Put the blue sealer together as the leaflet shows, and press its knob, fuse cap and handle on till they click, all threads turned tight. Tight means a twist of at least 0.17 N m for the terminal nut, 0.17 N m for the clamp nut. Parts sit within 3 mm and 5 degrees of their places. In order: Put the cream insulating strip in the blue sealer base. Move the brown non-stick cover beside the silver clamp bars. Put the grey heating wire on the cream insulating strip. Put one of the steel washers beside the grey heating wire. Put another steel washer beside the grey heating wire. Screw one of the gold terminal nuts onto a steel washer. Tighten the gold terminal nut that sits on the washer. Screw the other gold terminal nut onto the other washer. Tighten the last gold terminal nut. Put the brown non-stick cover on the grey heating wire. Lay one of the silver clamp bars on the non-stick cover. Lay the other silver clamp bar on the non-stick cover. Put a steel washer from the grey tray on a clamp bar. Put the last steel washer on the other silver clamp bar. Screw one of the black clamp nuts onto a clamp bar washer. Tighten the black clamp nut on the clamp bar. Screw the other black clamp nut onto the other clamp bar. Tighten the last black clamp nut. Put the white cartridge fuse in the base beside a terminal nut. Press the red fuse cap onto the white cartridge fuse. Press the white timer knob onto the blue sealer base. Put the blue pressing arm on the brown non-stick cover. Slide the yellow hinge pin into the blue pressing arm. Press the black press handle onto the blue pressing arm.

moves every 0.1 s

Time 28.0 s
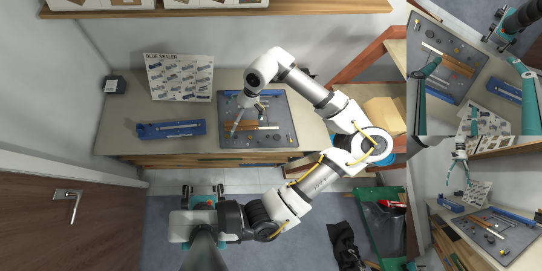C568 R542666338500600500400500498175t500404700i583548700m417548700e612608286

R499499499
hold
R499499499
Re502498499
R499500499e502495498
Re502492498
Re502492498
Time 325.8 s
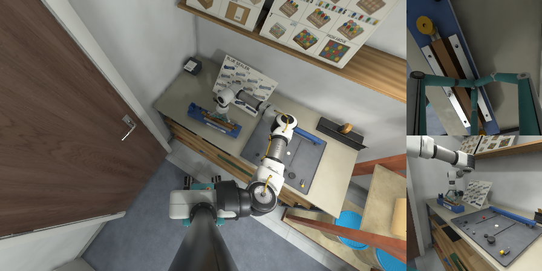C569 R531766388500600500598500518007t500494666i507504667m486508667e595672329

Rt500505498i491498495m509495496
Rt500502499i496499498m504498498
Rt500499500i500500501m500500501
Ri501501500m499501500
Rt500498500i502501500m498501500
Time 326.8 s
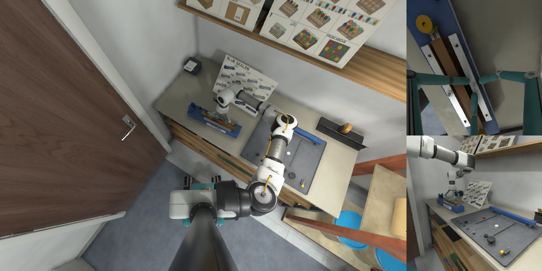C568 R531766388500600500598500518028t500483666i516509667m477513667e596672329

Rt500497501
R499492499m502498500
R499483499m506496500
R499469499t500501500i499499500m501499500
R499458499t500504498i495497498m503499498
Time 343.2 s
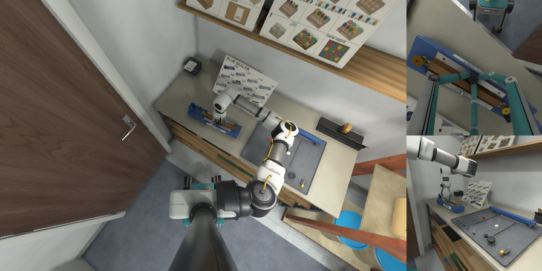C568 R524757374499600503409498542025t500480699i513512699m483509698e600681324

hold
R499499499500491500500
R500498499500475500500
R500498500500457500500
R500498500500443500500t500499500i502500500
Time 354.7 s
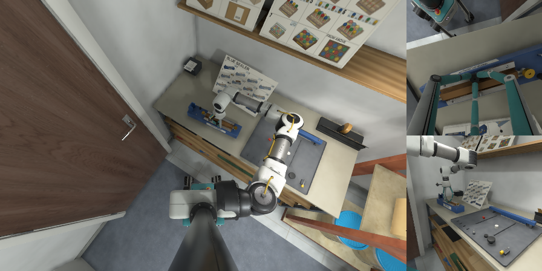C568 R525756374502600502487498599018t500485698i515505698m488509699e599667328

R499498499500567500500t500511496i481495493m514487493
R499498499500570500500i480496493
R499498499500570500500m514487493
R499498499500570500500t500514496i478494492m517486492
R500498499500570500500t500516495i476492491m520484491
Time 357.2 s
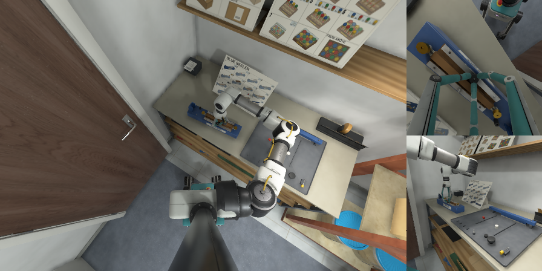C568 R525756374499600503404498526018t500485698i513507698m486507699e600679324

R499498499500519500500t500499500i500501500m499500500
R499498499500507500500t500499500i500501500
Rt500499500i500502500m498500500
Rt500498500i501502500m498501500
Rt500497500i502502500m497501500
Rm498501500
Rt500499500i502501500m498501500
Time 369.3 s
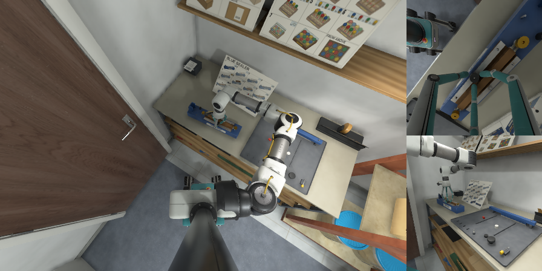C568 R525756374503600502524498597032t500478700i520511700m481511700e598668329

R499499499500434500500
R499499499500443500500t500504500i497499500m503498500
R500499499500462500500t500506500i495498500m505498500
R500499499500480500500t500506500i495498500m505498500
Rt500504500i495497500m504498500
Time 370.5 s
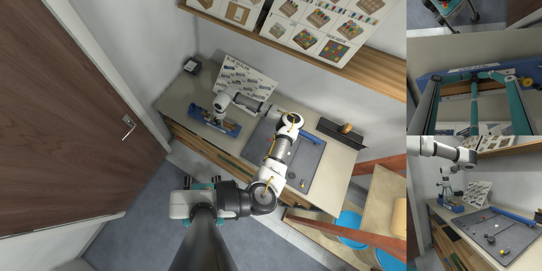C568 R525756374501600503463498593018t500485699i515508699m487508699e599667328

R499498499500543500500
R499498499500557500500i481492493m516489493e497501502
R499498500500566500500
R499498500500570500500
R499498500500571500500t500514495i480492492m517488492
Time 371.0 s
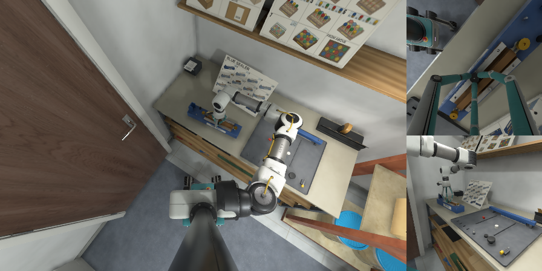C568 R525756374503600501542498591018t500485699i515507699m487508699e598668329

R499498499500572500500t500516494i477491491m520487491
R500498499500572500500t500518494i475489490m522485490
R500498499500572500500t500516494i478490491m520487491
R500498499500572500500t500518494i475489490m522485490
R500498499500572499500t500519493i474489489m524485489
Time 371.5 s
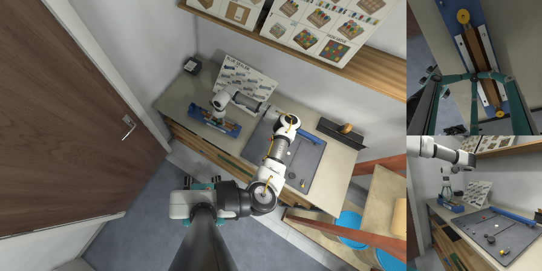C569 R525756374502600498600499507018t500485699i514507699m487508699e598671328

R500498499500571499500
R500498498500571500500e503503497
R501498498500571500500
R500498498500572500500
R500498498500572500500
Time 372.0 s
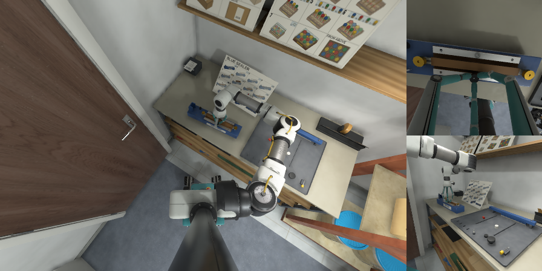C569 R525756374499600497554498416018t500485699i514507699m487508699e599673327

R500498498500572500500
R500498497500572500500
R500498497500572500500
R499498498500572500500
R499498498500571500500
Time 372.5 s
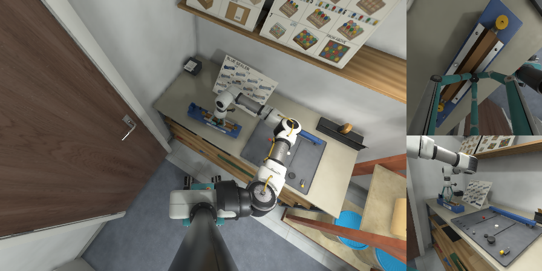C569 R525756374497600499462498408018t500485699i514507699m487508699e601676325

R499498498500568500500i474491489m524483489e502503498
R499498498500561500500t500515495i477493491m520485491
R499498498500554500500t500512496i480496493m516487493
R499498498500549500500t500513495i479494492m517486492
R499498498499545500500t500516495i479490491m518483491
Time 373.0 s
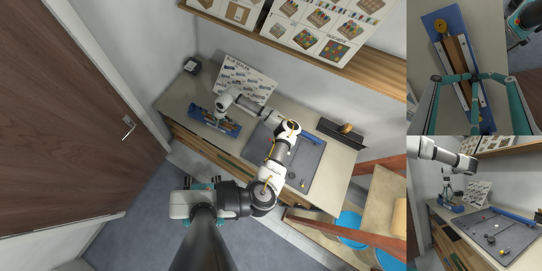C569 R525756374497600502402498482018t500485699i513510699m488510699e601678324

R499499498499541500500t500518494i477488490m520481489
R499499498500535500500t500519494i477488490m521479489
R499502498500528499500t500516494i481485491m520487491
R499502498500520500500m521487490
hold
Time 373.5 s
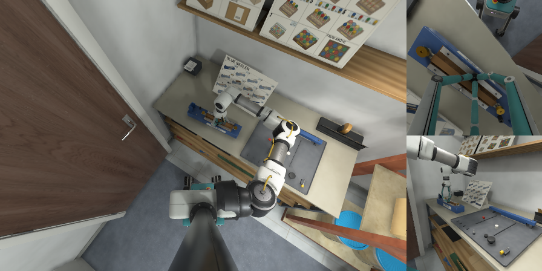C568 R525755375499600503404498529011t500488698i510508697m491507698e601679325

R499502498499505500500t500514495i482488492m517488492
Rt500504498i492494497m506494497
R499502498500502499500t500493501i504501501m494501501
Rt500490502i508504502m489504502
Rt500488502i510505502m488505502
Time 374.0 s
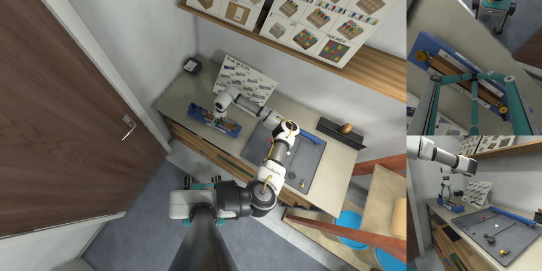C568 R525755375499600503407498537018t500484698i513508698m487508698e600679325

R500502498t500490503i508504502
Rt500498500i502501500m498501500
Rt500501500
R499497499m501499500
R499489499t500501500
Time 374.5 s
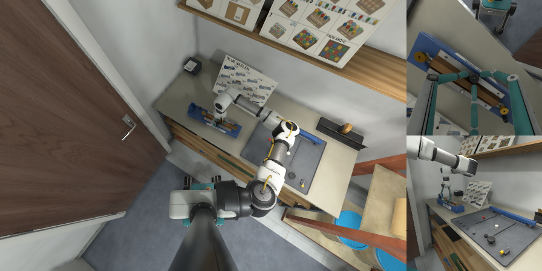C568 R525756374499600503407498537033t500477700i520511699m480512699e600679324

R499480499
R499481499
R499488499
hold
hold
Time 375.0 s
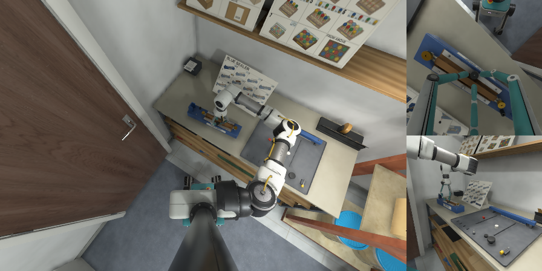C568 R525751374499600503407498536032t500477700i520511699m481511699e601677325

hold
R499500499500492500500
R499502499500485500500
R499504499500479500500
R499505499500477500500
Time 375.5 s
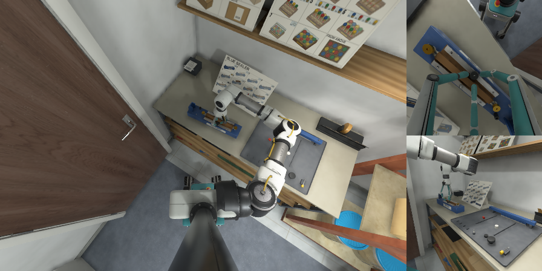C568 R525752374499600503402498520032t500477700i520511699m481511699e601677325

R499505499500476500500
R499505499500476500500
R499506499500479500500
R499507499500483500500
R499506499500489500500
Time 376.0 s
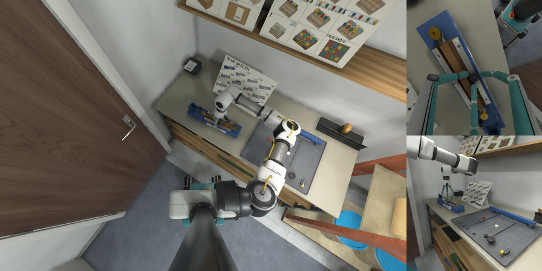C568 R525754374498600502400498490032t500477700i520511699m481511699e601678324

R499505499
hold
hold
hold
Rt500505500i496498500m504498500
hold
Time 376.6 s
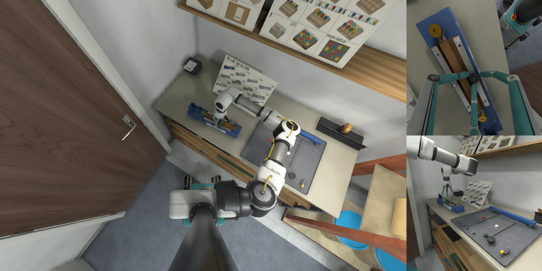C568 R525756374498600502401498486028t500480700i518510699m482510699e601679324

Rt500505500i496498500m504498500
Rt500504500i496498500m504498500
Rt500501500i501500500m501500500
Rt500506498i493496498m508495497
Rt500511496i486492495m514491494
Rt500514495i482490493m518489492
hold
Ri485491494
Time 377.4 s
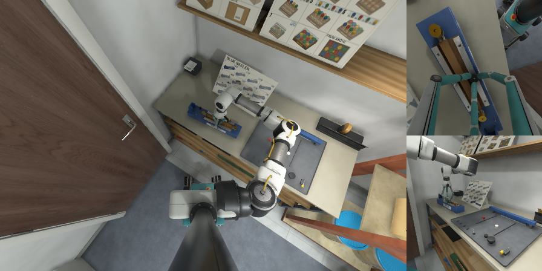C568 R525756374497600502401498486017t500485699i513508698m488508698e601678324

Rm516490494
Rt500506498i493496497m509495497
Rt500505499i491495497m510494497
Rt500506498i490494496m512493496
R499502499500502500500t500508497i488493495m513492495
R499502499500509500500t500509497i487493495m514492494
R499502499500518500500t500510497i486492495m516491494e501500499
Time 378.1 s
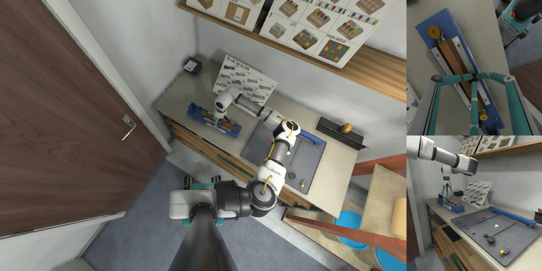C568 R525755374497600502400498491012t500489697i512505697m489507698e601678325

R499502499500524500500t500511496i484491493m517490493
R499502498500527499500t500512496i482491493m518488493
R500502498500527499500t500513495i480491492m518487491
R499502498500524500500t500515494i478491491m519485490
R499502498500517500500
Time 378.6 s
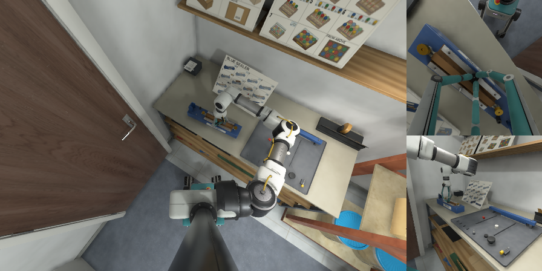C568 R525755375499600503404498527013t500488697i514503698m492510698e600679325

hold
R499502497499504500500t500509497i483496494m511488494
R499502497499502500500t500498500i496503499m498495499
R499502497500502500500t500490502i504508502m489500502
Rt500489503i507509503m488501502
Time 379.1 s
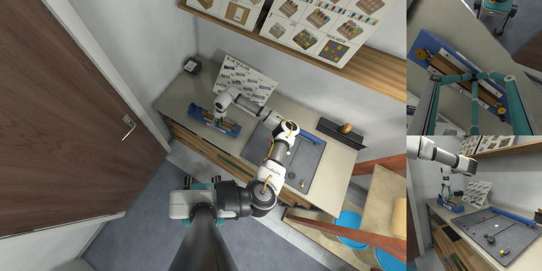C568 R525755375499600503406498533019t500484698i514508698m486508698e600679325

Rt500488503i509508503m488504502
Rt500495501i504502500m496502500
Rt500499500i501500500
Rt500502500i499499500m501500500
R499493499
R499483499
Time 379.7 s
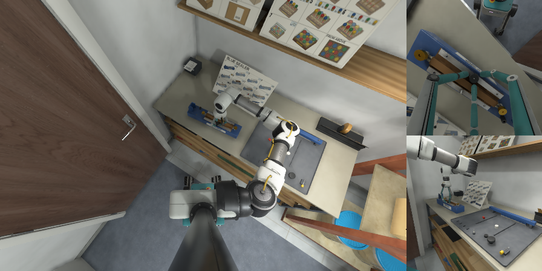C568 R525756374499600503406498533033t500477700i520512700m480511699e600679324

R499479499
R499484499
hold
hold
hold
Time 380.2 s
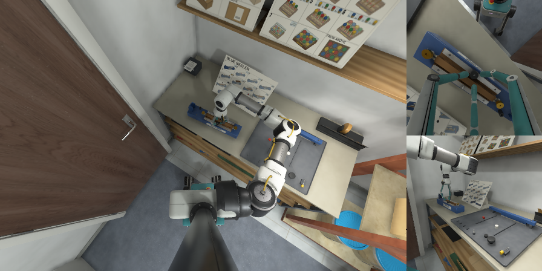C568 R525751374499600503406498533032t500478700i519511700m480511699e601677325

R509493497500494500500
R522489494500487500500
R542490490500476500500
R558495485500467500500
R568499481500461500500
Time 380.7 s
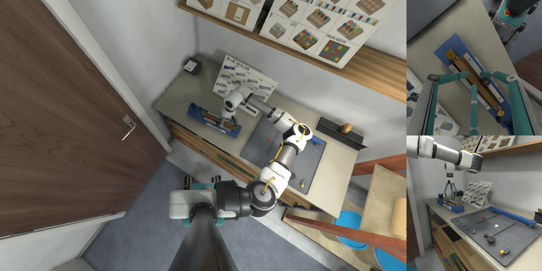C568 R540748371498600503400498504032t500478700i519512700m480511699e611675318

R571501478501458500500
R570502475501457499500
R568504473501456499500
R566506470500456499500
R565507467500455499500
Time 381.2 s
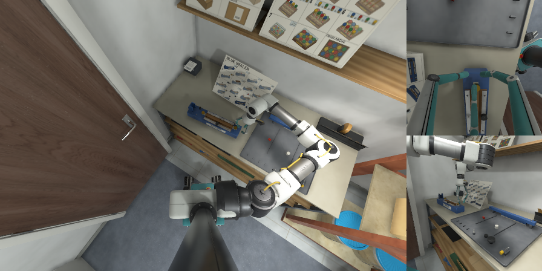C568 R569750360497600502418498443032t500478700i519512700m480511699e629669295

R564508464500455499500
R563509462501455499500
R561509459501455499500
R560509457501455499500
R557508454500455499500
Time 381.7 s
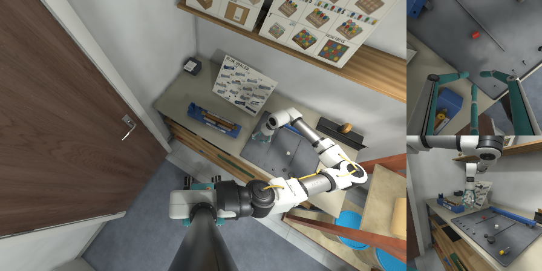C568 R596755343497600501471500404032t500478700i519512700m480511699e640661270

R555508452500455499500
R553508449500455499500
R551508447501455499500e503472444
R548508444501455499500e499474445
R546508442501456499500e496474445
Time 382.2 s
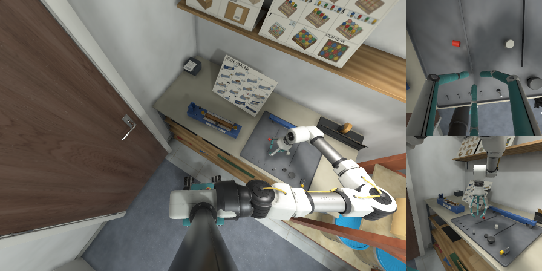C568 R619758321498600500537501407032t500478700i519512700m480511699e642649246

R544508440501457498500
R542508440501458498500
R537508442500460499500
R533508447500464499500
R524510461500473499500e492490474
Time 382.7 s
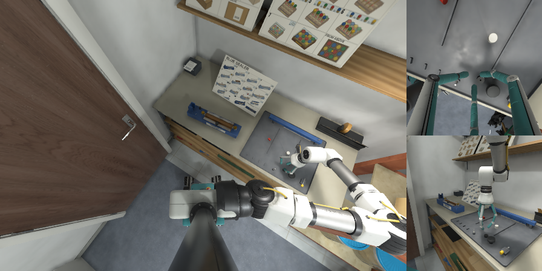C568 R636763297500600500582500443032t500478700i519512700m480511699e638638226

R515512474500483499500e496498486
R506511488500491500500
R502508495
hold
hold
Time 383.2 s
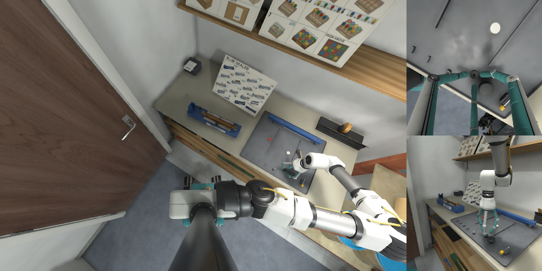C568 R639767292500600500588500453032t500478700i519512700m480511699e637637223

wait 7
R498499501
hold
hold
hold
R499507501
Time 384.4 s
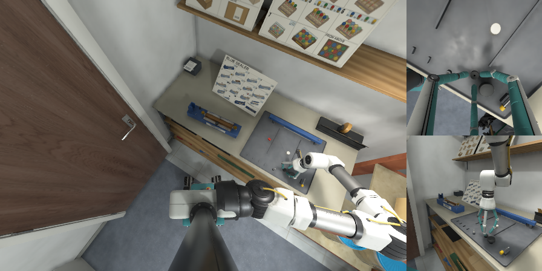C568 R639767293500600500588500453032t500478700i519512700m480511699e637637223

R499514503
R499516503
R499511502
R498505500500501499500
R498501499
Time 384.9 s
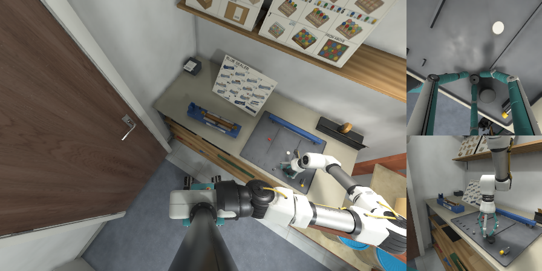C568 R639772294500600500588500452032t500478700i519512700m480511699e639639227

hold
hold
hold
Rt500506500i495497500m504498500
hold
Rt500506500i495497500m504498500
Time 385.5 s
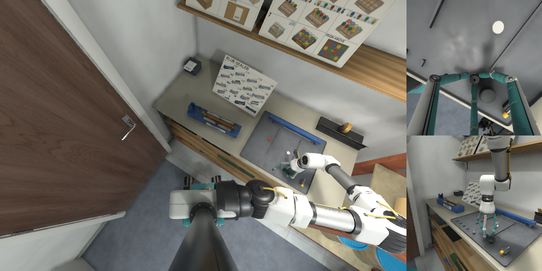C568 R639772294501600500588500452024t500482700i516509700m483510699e639639227

Rt500503500i497498500m504498500
Rt500504499i495497498m504498499
Rt500511496i486492494m513492495
Rt500518493i478487490m522487491
Rm522487491
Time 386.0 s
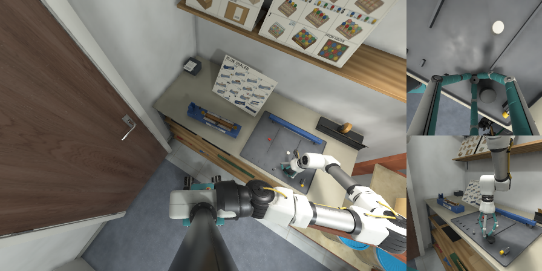C568 R639772294501600500588500452018t500486699i513507699m485509699e639639227

R499496500t500518493i477487490m525486489
R499493500i476486489m526485488
R499486500m526484488
R498478499i475487489
R499477499
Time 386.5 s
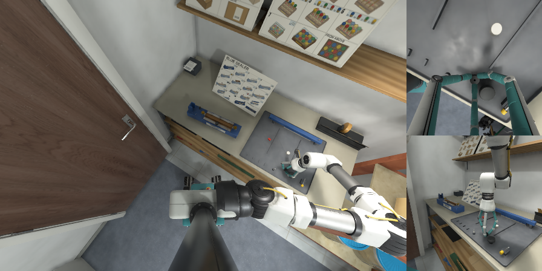C568 R638768294501600500588500452017t500487698i513507699m485510699e638638225

R499484499
R499492500
hold
hold
hold
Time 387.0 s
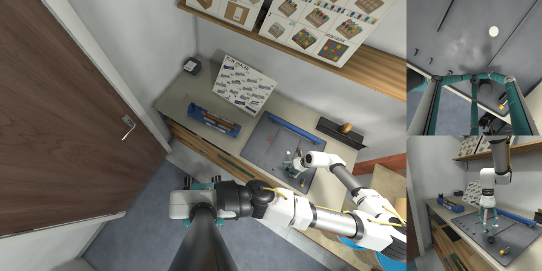C568 R639764294501600500588500452017t500487698i513507699m485509699e637636223

R491497511500494500500
R483495524500487500500i474488489
R472492540500478500500
R465489551500472500500e511523535
R459488557500469500500e511527541
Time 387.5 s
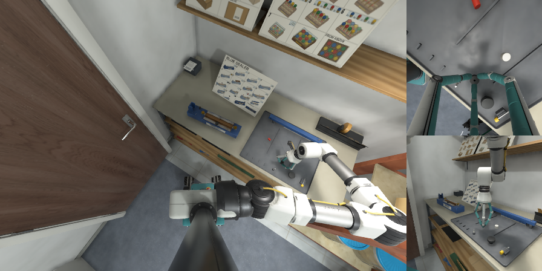C568 R630763307500600500597500477017t500487698i512508699m485509699e640641231

R456487559501467499500e509528546
R454487558501467499500e506529549
R452487557501467499500e503528551
R451487554500467500500
R450486553500467500500
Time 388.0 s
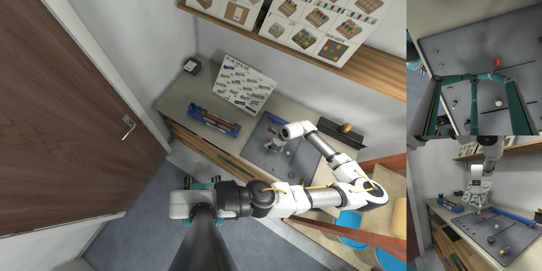C568 R610757332500600501597499526017t500487698i512508699m484509699e642653252

R448486551500466500500
R447486550501466499500
R445487548501466499500
R444487546501466499500
R442487544501466499500
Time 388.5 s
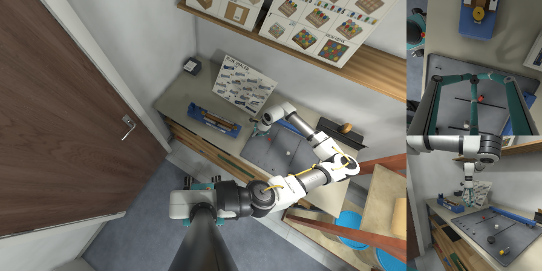C568 R587752354500600502571498570017t500487698i512508699m484509699e638663278

R441487542501467499500
R439488541501467499500
R438489539501467499500
R437493537501466499500t500516494i476488489m527486487
R435496535501466499500
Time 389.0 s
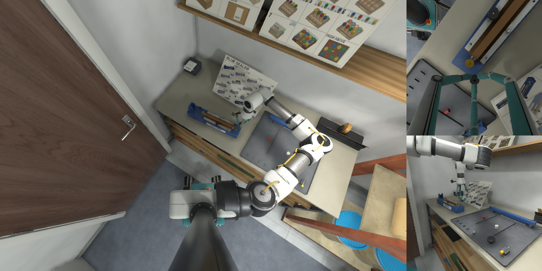C568 R562748371501600502529497596017t500487698i512508699m485509699e624669303

R434500533500467499500
R434501532501467499500
R438503529501469499500
R445504525501473500500
R459506518501480500500
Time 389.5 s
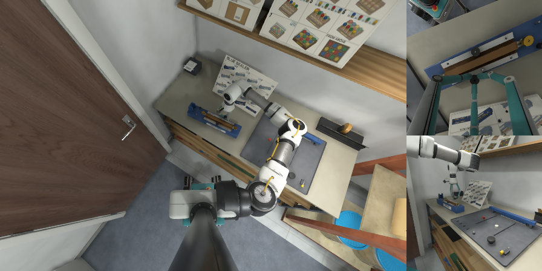C568 R536750384500600503483498599017t500487698i512508699m485509699e604672323

R473508511501487500500
R486508505501493500500
R494506501
R498503500
hold
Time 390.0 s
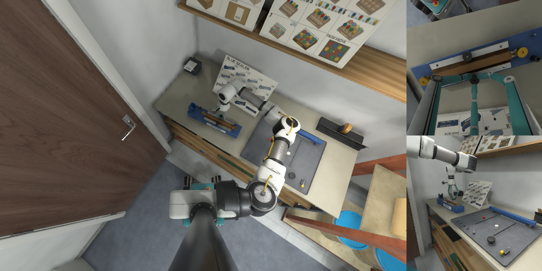C568 R531753387500600503474497597017t500487698i512508699m485509699e599674327

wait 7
R499499498
Rt499515495i475488490m528485488
hold
hold
R499499498500497500500
R499499498500494500500
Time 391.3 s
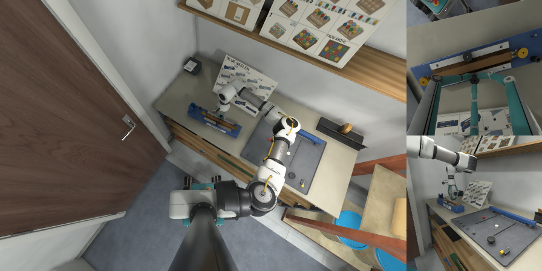C568 R531753386500600503473497596017t500487698i512508699m485509699e599674327

R499499498500493500500
R500500498500492500500
R500500498500492500500
R499500498500492500500
R499500498500492500500
